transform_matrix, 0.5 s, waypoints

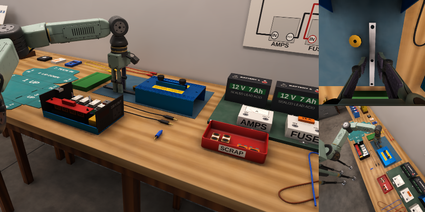R 772 7 821, 0 0 -100, -100 -1 0, 29. Base. Camera 9 -541 1209, 80 39 -45, 45 -89 3
matrix: 0.007 -1.000 -0.003 0.772 -1.000 -0.007 -0.002 0.007 0.002 0.003 -1.000 0.821; gripper: 0.029
base: 0.000 0.000 0.000

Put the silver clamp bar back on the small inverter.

matrix: 0.000 -1.000 -0.003 0.772 -1.000 0.000 -0.002 0.007 0.002 0.003 -1.000 0.820; gripper: 0.000
